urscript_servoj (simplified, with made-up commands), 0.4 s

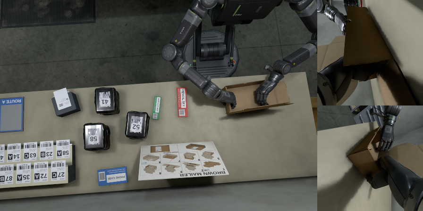R joints 56 38 -50 92 86 -63 -70, 537 -111 29, 42 12 -90, -15 99 6, 7, tips 15 40 121, 19 61 124, 5 61 125, -13 60 122, -28 61 109. L joints 55 46 -71 113 15 -38 -8, 541 104 25, 80 12 -59, -22 97 -10, 0, tips 15 -41 123, 22 -54 125, 5 -52 124, -12 -50 121, -27 -53 108. Torso joints 266. Base. Camera 722 -518 1339, -15 1 -99, 7 100 0
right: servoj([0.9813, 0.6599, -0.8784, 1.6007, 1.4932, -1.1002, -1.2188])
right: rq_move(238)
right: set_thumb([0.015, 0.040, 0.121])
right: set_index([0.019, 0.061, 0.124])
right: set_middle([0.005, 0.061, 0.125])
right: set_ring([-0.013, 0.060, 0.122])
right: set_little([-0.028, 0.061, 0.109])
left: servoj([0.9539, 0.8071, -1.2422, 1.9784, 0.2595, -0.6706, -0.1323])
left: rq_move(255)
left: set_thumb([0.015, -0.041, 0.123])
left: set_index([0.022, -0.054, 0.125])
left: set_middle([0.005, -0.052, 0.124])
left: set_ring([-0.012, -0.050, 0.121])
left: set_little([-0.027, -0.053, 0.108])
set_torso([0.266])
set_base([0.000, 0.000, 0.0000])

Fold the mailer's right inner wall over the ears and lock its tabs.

right: servoj([0.8684, 0.7476, -0.8826, 1.8023, 1.2697, -0.8262, -1.2450])
right: rq_move(255)
right: set_thumb([0.020, 0.070, 0.105])
right: set_index([0.020, 0.042, 0.116])
right: set_middle([0.005, 0.052, 0.120])
right: set_ring([-0.012, 0.054, 0.119])
right: set_little([-0.027, 0.062, 0.109])
left: servoj([0.9039, 0.8046, -1.2307, 1.9472, 0.1824, -0.6117, -0.1195])
left: set_thumb([0.021, -0.081, 0.099])
left: set_index([0.019, -0.029, 0.112])
left: set_middle([0.005, -0.042, 0.119])
left: set_ring([-0.011, -0.047, 0.119])
left: set_little([-0.027, -0.053, 0.109])
set_base([0.000, 0.000, -0.0001])
